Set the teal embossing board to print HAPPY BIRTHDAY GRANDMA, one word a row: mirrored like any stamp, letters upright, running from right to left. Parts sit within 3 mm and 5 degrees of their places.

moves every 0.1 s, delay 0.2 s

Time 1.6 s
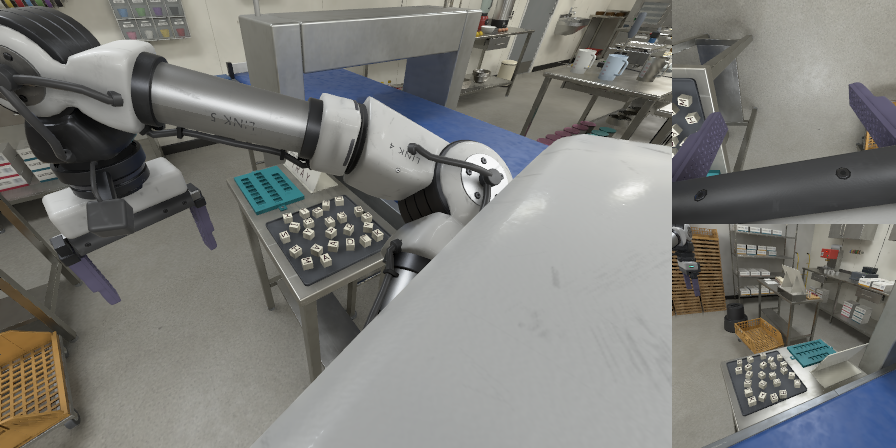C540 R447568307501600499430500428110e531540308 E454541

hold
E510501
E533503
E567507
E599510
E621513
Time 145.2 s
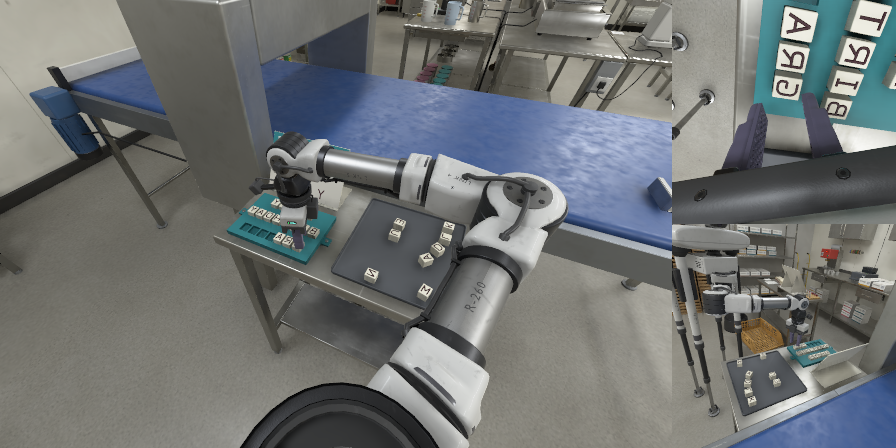C545 R483625357500600500498500600033e558561313 E502546

R552500475500459499500
R550502476500460499500
R544504478499465499500e526510457
R537505482499471499500e520511463
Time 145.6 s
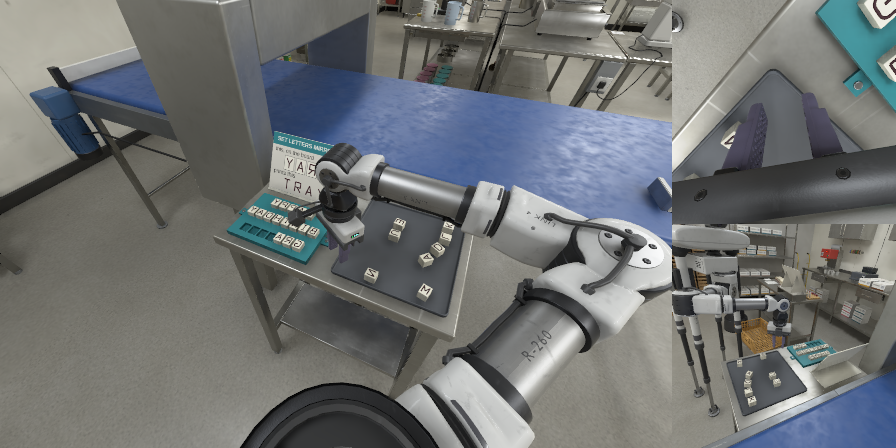C545 R505624345500600501441499581033e576562294 E502546

R527507487500478499500
R518507491500485500500
R509505496499493500500
R503502499
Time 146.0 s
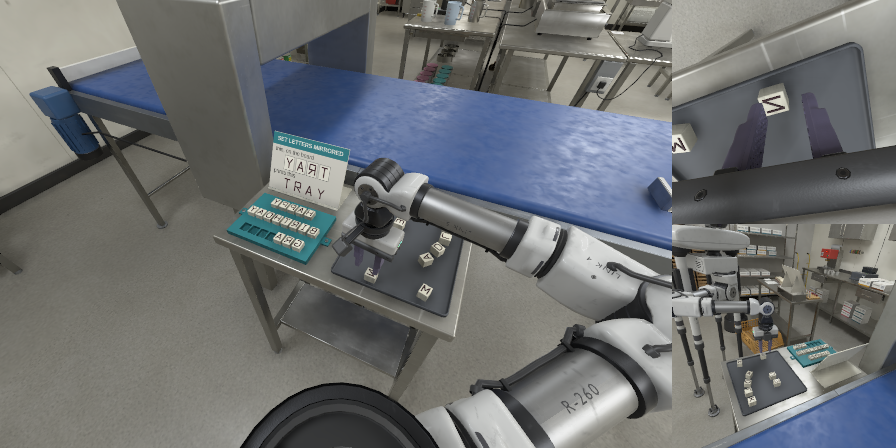C545 R519627338500600501414500552033e585566277 E502546

hold
hold
R501505501500499500500
R501510501
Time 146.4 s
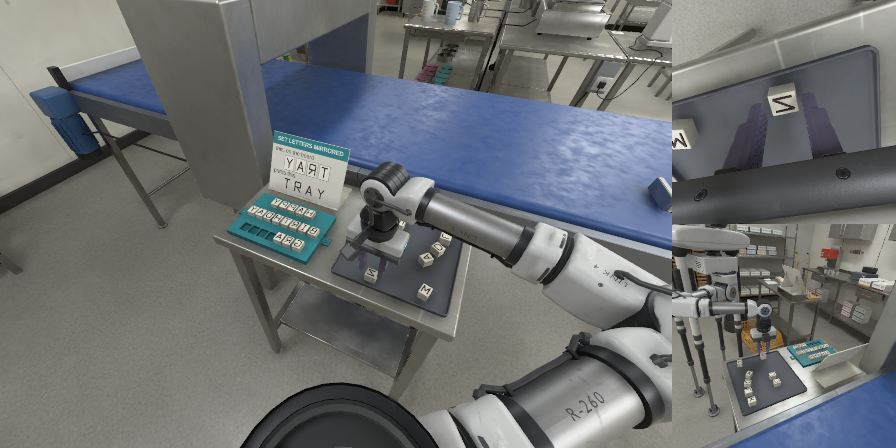C545 R521628337500600500413500548033e586567275 E502546

R501511501
R500509500
R500507500
R500505500
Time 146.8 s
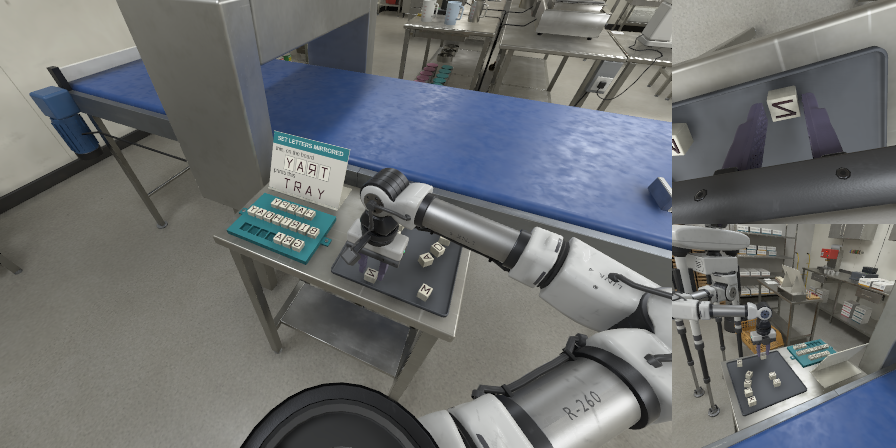C545 R521631338500600500412500548033e586569275 E502546

hold
hold
hold
R500500500501500500467
hold
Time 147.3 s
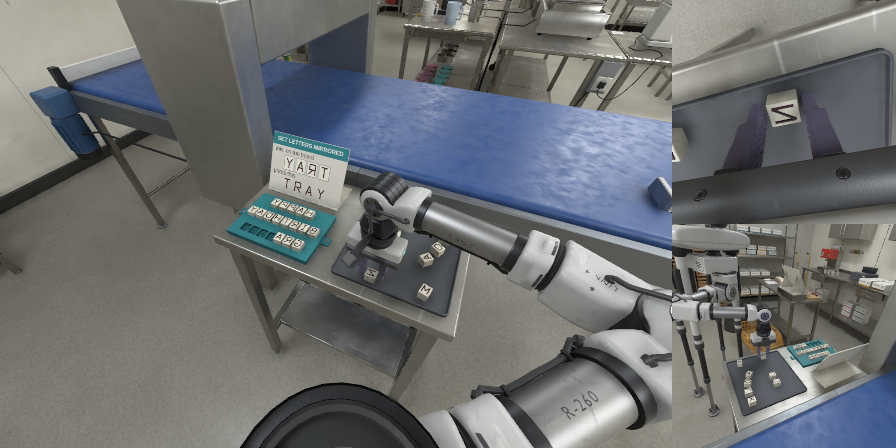C545 R521633338500600500412500548033e586570275 E502546

hold
hold
hold
hold
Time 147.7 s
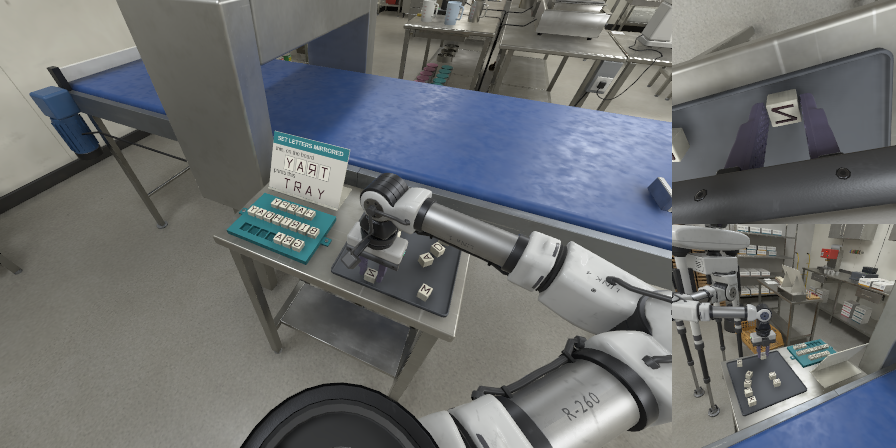C545 R521633338500600501412499548025e586570275 E502546

R500497500
R500492500
R500487500
R500484500
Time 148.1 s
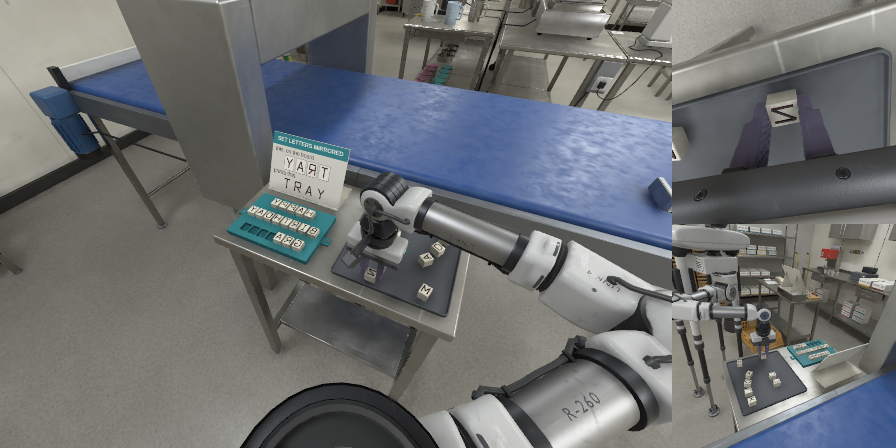C545 R521632338500600501412499548025e586570275 E502546

R496484502499503500500
R489488505499507500500
R479492510500514500500
R469494515500522500500
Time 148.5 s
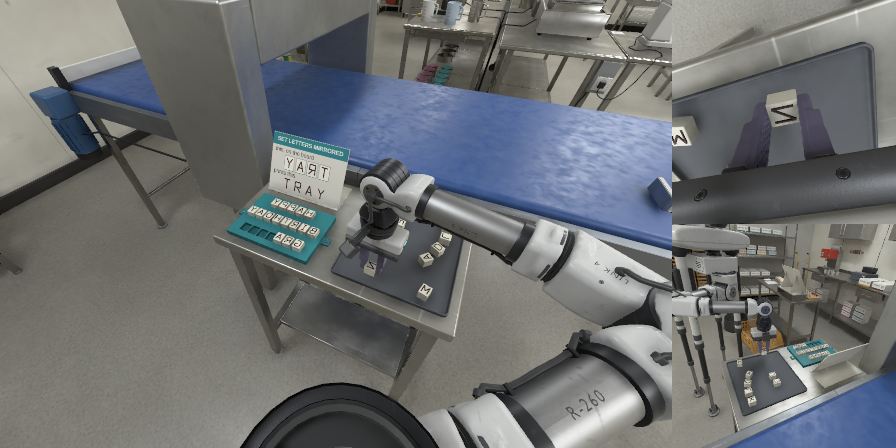C545 R520626338500600500414500550025e585566276 E502546

R459494520500529500500
R449495524500536501500
R444496527500540501500
R443496528501541500500
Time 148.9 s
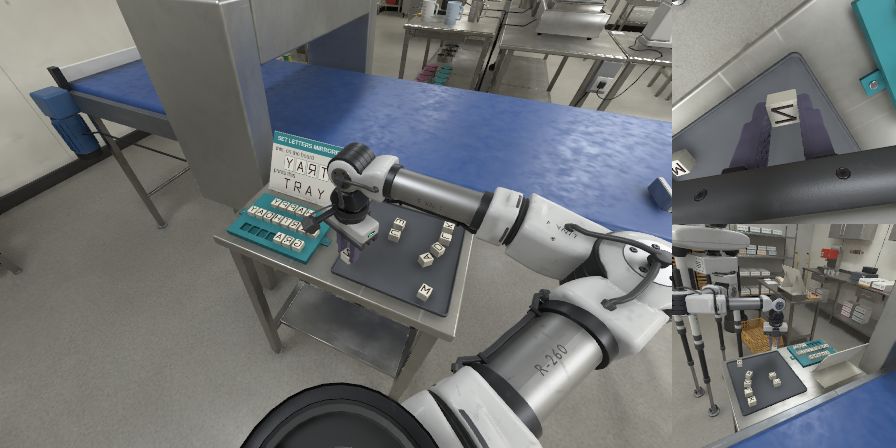C545 R505623346500600500437501578025e578563289 E502546

R442497528501541500500
R442499527501541501500e453497541
R447500525501538501500e454500535
R455502522500533501500
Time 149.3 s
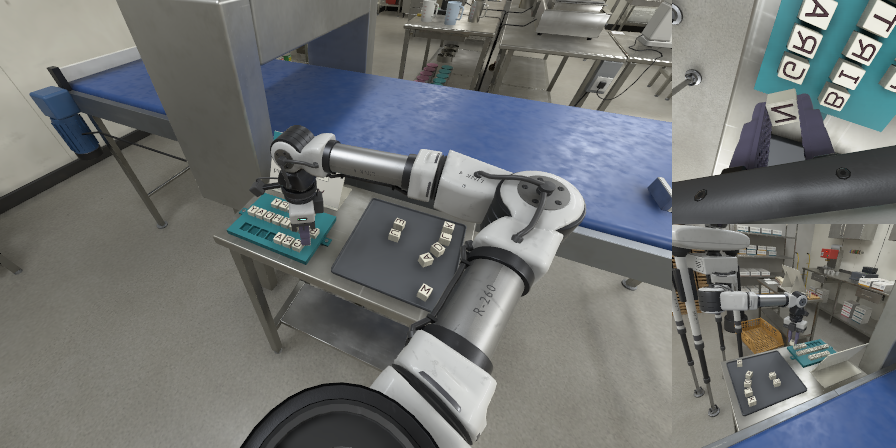C545 R481622358501600500493501600025e560558311 E502546

R465503518500526501500
R475505513501518501500
R485507507501511500500
R494511503
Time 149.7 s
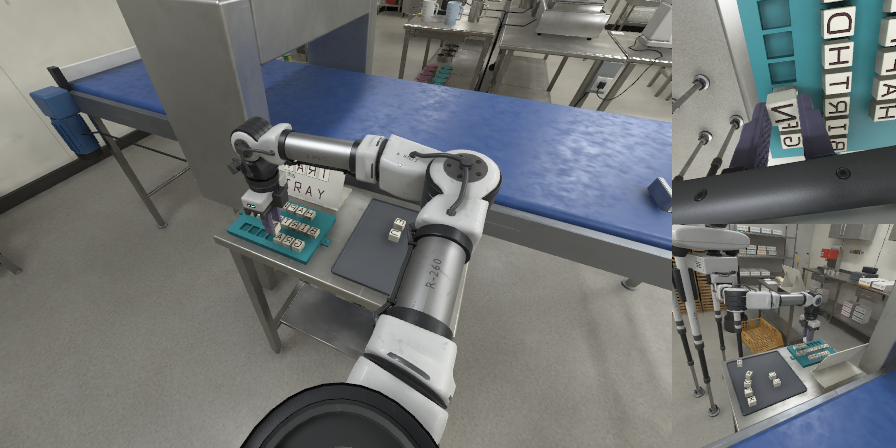C545 R463623367500600499537500593025e542558323 E502546

R499510501
R501505500500500501500
hold
hold
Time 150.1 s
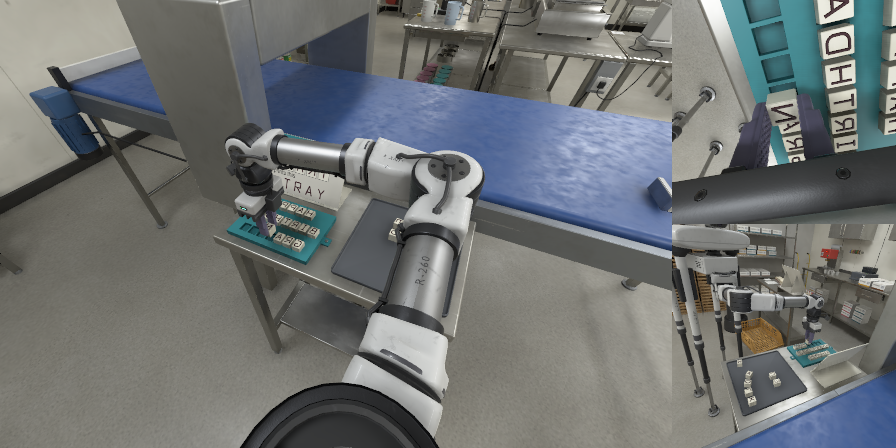C545 R460627368500600500543500590025e539560325 E502546

hold
R500505500
R500509500499500499500
R500510500
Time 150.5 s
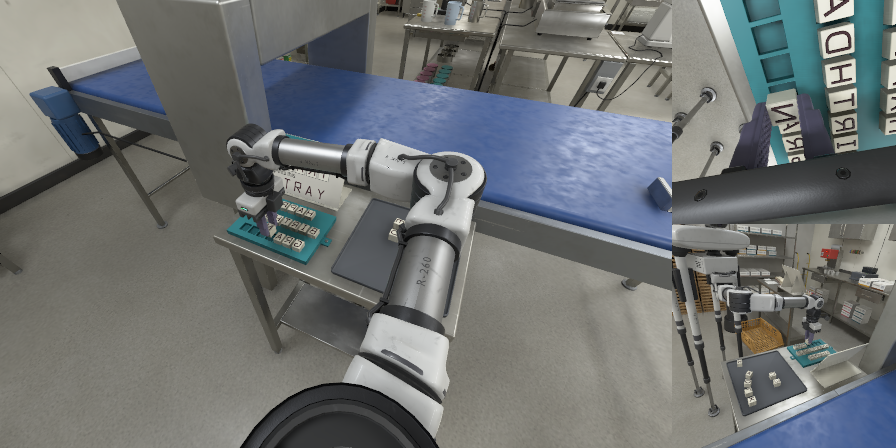C545 R460627368500600500543500590025e539560325 E502546

R500508500
R500507500
R500506500
R500505500
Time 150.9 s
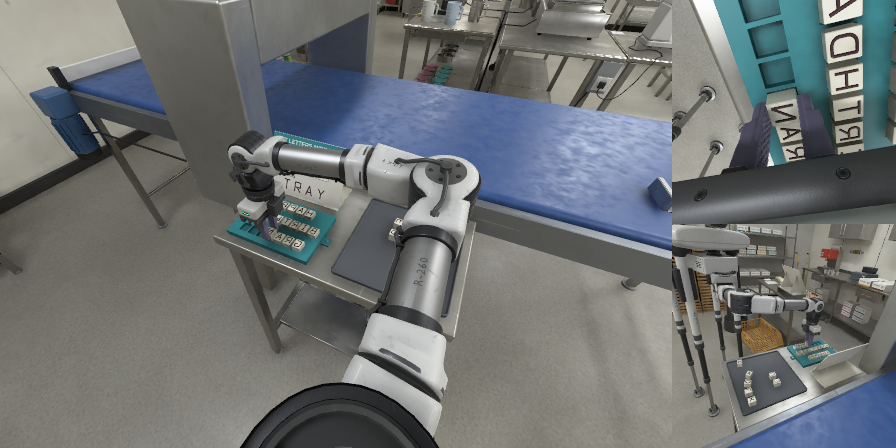C545 R460631368501600499543501590025e538562326 E502546

R500503500
hold
hold
R500501500500500500510
